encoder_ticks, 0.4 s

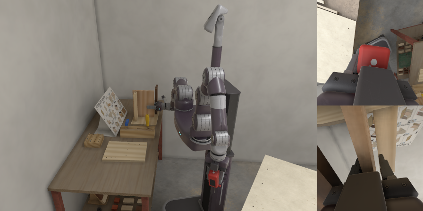R joints 95 88 42 16 -80 -83 -147, 239 -689 892, 96 -28 -1, 28 96 -1, 46. L joints 85 4 19 124 1 32 -35, 87 469 1079, 1 1 -100, 77 -64 0, 46. Torso joints 799. Base. Camera 498 1293 1908, -16 -88 -45, -98 18 0
3124,3046,2528,2233,1135,1102,374,46,3011,2094,2268,3463,2054,2410,1653,46,799,0,0,2048

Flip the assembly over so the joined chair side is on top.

3123,3049,2524,2231,1136,1104,376,6,3011,2092,2267,3463,2055,2411,1653,36,799,0,0,2048
